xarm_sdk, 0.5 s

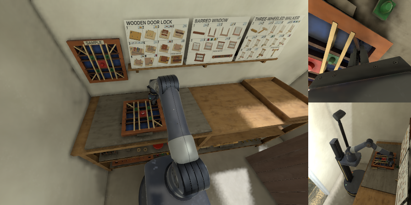R 662 49 46, 0 1 -100, 71 -70 -1, 7. Base. Head -8 48. Camera 19 142 769, 66 -10 -74, -15 -99 0
arm.set_servo_cartesian([662.1, 48.5, 46.2, -179.6, -0.5, 45.2])
arm.set_gripper_position(56)
base.move(0.0, 0.0, 0.0)
head.move(-8.5, 47.9)

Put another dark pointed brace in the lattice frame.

arm.set_servo_cartesian([663.4, 48.0, 44.7, -179.4, -0.7, 45.2])
arm.set_gripper_position(157)
base.move(0.0, -0.1, 0.0)
